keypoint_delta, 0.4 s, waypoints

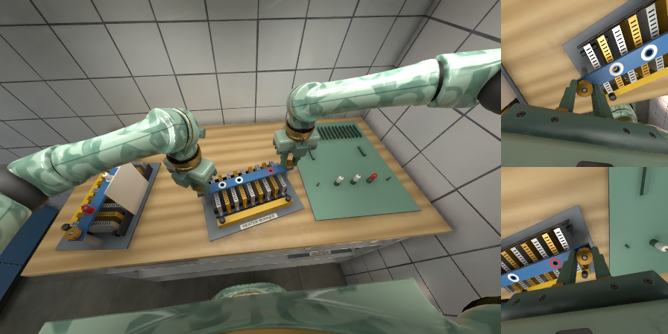R 121 411 332, 0 100 0, 98 0 18, 27. L -141 411 240, 0 100 0, 91 0 -40, 27. Base. Camera 517, 0 79 61, 100 0 0

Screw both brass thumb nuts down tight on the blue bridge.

R499501498532499521470499478 L500499500463501500541501502 B500500500
